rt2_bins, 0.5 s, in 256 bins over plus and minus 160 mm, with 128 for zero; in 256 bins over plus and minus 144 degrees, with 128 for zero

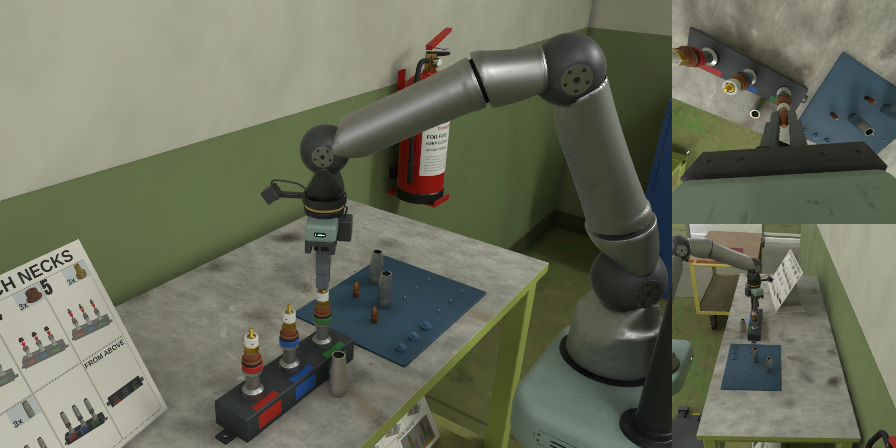R 439 308 997, 0 0 -100, 54 -84 0, 12. Base. Camera -137 1036 1525, 55 -72 -42, -79 -61 2

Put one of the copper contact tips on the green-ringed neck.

0 127 127 128 128 128 72 255 128 128 128
